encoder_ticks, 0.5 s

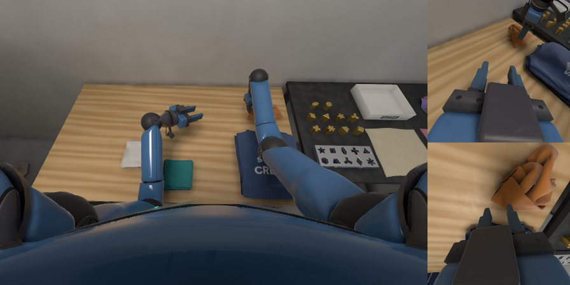R joints -3 36 65 -7 -96 -19, 663 -210 897, 9 -11 -99, 36 -92 14, 36. L joints 3 3 110 48 -72 -51, 567 81 986, 56 -68 -47, -77 -64 0, 46. Torso joints 701. Base. Head 0 63. Camera 94 0 1607, 45 0 -89, 0 -100 0
2012,2461,2784,1972,956,1831,36,2079,2078,3296,2595,1233,1467,46,701,0,0,2048,2049,2764

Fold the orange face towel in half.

2021,2446,2766,1981,998,1622,36,2079,2078,3296,2595,1233,1467,46,701,0,0,2048,2049,2764
